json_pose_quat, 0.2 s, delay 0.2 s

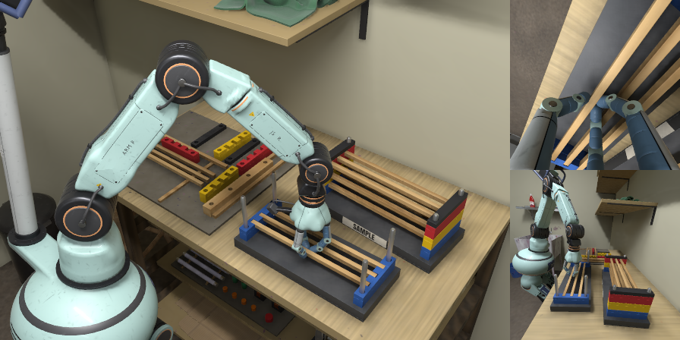R 318 -335 68, -7 0 -100, 100 5 -7, 9, tips 0 -17 147, 7 7 145, -9 7 144. Base. Camera -426 -884 1033, 57 55 -61, 67 -74 -4
{"arm": {"position": [0.318, -0.335, 0.068], "rotation": [0.026, -0.688, -0.725, 0.027], "gripper": 0.009, "thumb": [0.000, -0.017, 0.147], "index": [0.007, 0.007, 0.145], "middle": [-0.009, 0.007, 0.144]}, "base": [0.000, 0.000, 0.000]}

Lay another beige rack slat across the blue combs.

{"arm": {"rotation": [0.025, -0.688, -0.725, 0.028], "thumb": [0.000, -0.018, 0.147], "index": [0.008, 0.008, 0.145], "middle": [-0.010, 0.008, 0.144]}}
